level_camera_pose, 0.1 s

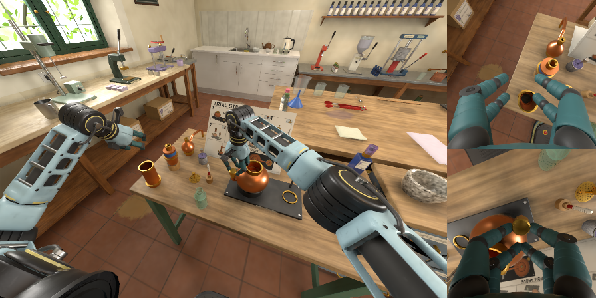R 51 448 397, 0 100 -2, -80 2 60, 22, tips 18 -19 131, 19 19 130, -19 5 130, -19 -5 130. L -345 369 454, 1 82 57, 100 0 -1, 40, tips 19 28 131, 19 -28 131, -19 -28 131, -19 28 131. Base. Head 16 41. Camera 588, 0 66 75, 100 0 0
R513612349500600498420502560022t500500500i500500500m500500500r500500500 L414592364501582557600500499040t500500500i500500500m500500500r500500500 B500500500 E500500

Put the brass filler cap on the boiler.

R513612349500600498420501560026t500497500i500503500m500503500r500497500 L414592363501582557600500499040r500501500
